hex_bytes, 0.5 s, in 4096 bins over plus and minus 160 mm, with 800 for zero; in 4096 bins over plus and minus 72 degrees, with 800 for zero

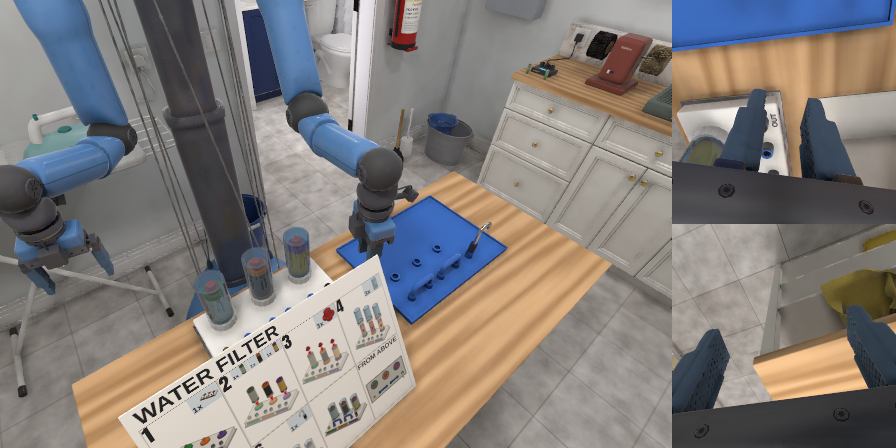R -504 579 435, 0 100 0, 88 0 47, 94. L 80 577 503, -1 100 2, 35 2 -94, 30. Base. Camera 727, 1 70 72, 100 -2 0

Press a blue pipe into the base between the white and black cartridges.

800800800800800800000CD89D4AB58067FA68DAEB800800800
